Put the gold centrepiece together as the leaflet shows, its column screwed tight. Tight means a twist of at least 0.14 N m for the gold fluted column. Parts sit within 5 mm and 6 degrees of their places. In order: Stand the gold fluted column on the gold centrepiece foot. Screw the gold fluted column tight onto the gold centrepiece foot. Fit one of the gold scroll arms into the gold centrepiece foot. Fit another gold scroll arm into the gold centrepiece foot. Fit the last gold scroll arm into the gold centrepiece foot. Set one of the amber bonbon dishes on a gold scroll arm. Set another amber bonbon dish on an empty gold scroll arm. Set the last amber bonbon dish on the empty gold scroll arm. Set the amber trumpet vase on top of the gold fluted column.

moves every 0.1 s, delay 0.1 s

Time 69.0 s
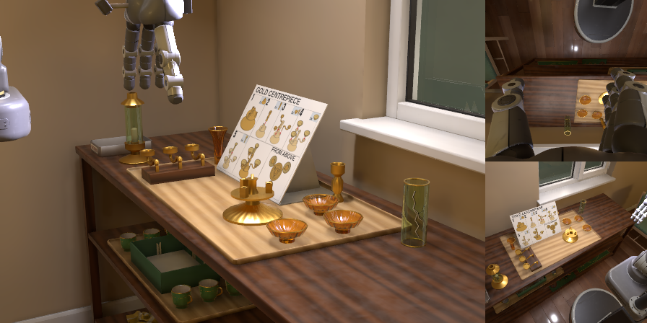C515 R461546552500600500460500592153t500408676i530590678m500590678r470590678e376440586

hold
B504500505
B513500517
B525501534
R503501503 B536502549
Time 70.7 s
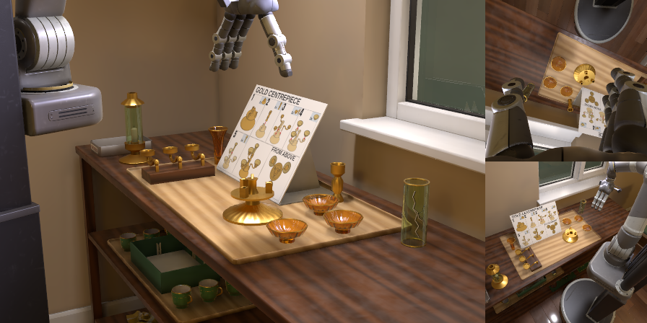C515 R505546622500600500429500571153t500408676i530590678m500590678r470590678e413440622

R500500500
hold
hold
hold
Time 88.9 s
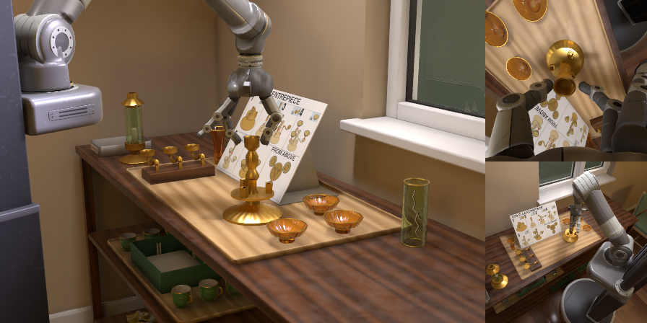C515 R504597671500600500400500500048t500464676i530622660m500534678r470621661e430465688

R500499499500448500500r500505496
R500500500500447500500
R500500500500447500500
R501500500500447500500r500501499
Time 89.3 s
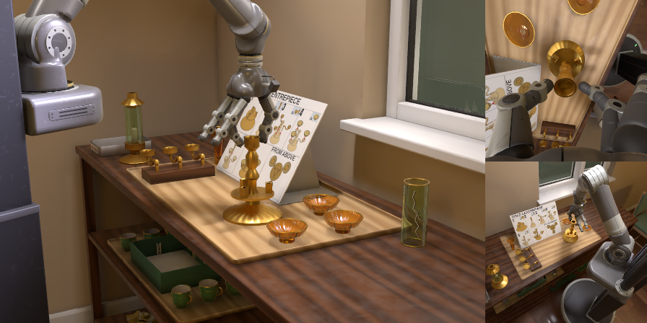C515 R504597670500600500424500435048t500464676i530625657m500534678r470624658e432461680

R500499500500447500500
R500499500500448500500
R500500500500448500500
R501500500500447500500
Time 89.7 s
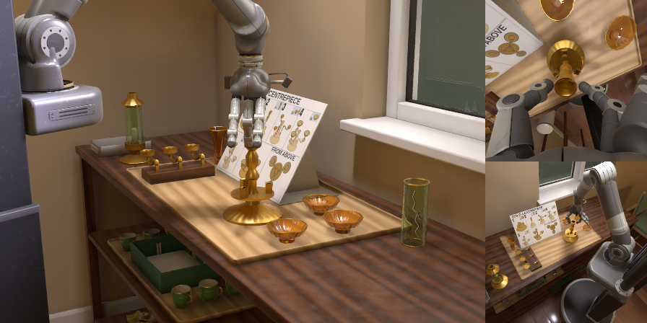C515 R504597670500600500505500400048t500464676i530625657m500534678r470625657e436456669

R501500500500447501500
R500500500500447501500
R500500500501447500500
R500500500501447500500
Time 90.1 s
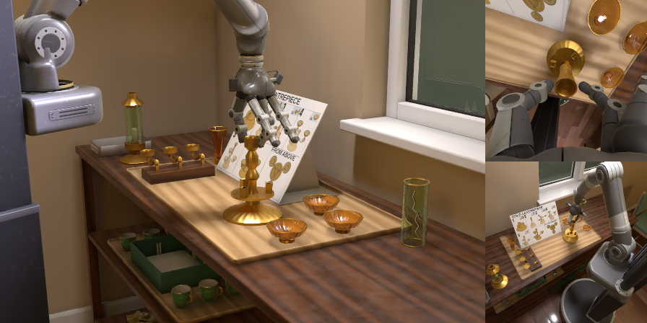C515 R504597670500600499569500428048t500464676i530625657m500534678r470625657e438455663

R500499500500447500500
R500500501500447500500
R500500501500448500500
R500500500500448500500
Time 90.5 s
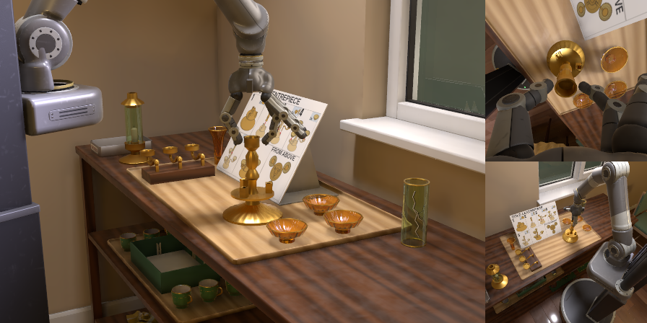C515 R504597671500600500600500502048t500464676i530625657m500534678r470625657e440454655

R500500500500447500500
R499500500500447501500
R499500500500447501500
R500500500500447500500
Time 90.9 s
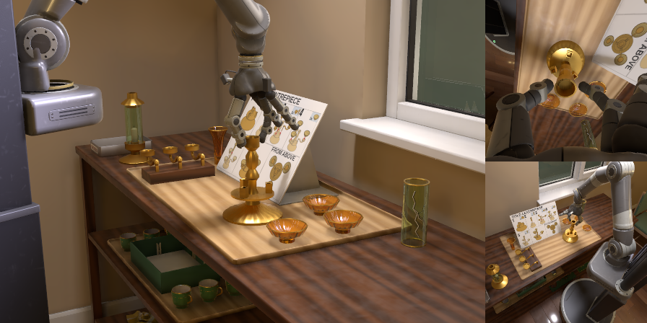C515 R504597671500600500567500574048t500464676i530625657m500534678r470625657e442454648

R500500500500448500500
R499500500500448500500
R499500500500447500500
R500500500500447500500
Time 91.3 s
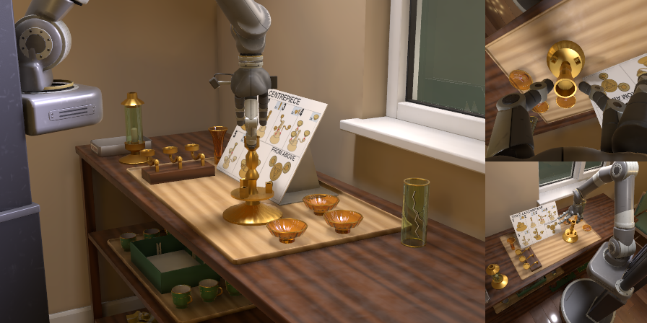C515 R504597671500600500492500600048t500464676i530625657m500534678r470625657e444455642

R500500500500447500500
R500500499500447500500
R499500499500450500500
R499500500500455500500e507506479
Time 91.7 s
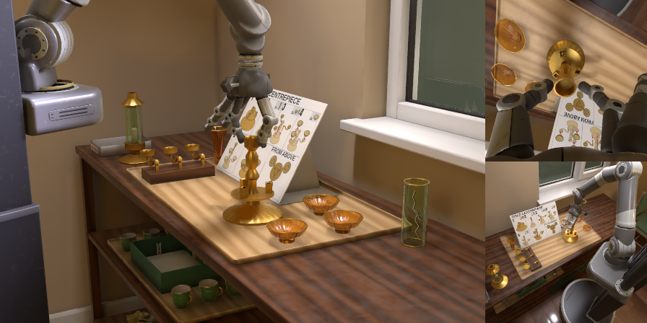C515 R504597670500600500416500554048t500464676i530625657m500534678r470625657e447456633

R500500500500468500500
R501500499500486500500
R500500501500497500500
hold
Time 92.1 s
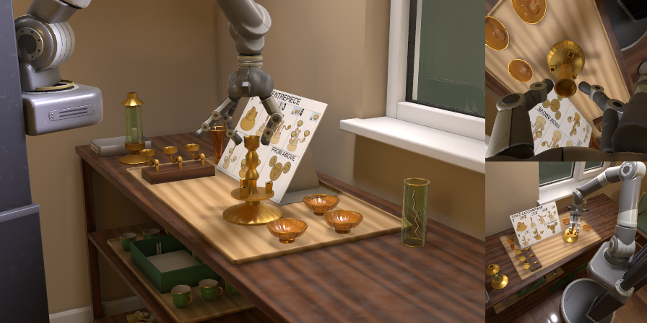C515 R504597670500600500402500519048t500464676i530625657m500534678r470625657e448458628

Rt500509500m500492501
Rt500512500m500489501
Rm500488500
Rt500505498i500498502m500493497r500498502
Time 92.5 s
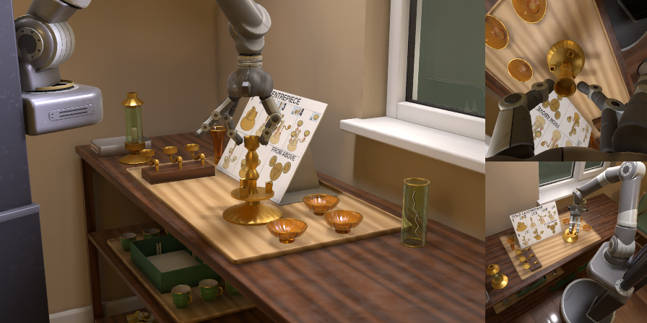C515 R504597670500600500402500519038t500468676i530625657m500529679r470625657e448458629

R499500500t500514494i500494505m500480491r500495504
Rt500523490i500493506m500467484r500493506
R499500500500509500500t500526489i500493506m500464483r500493506
R499499500500526500500t500529489i500492506m500462482r500492506
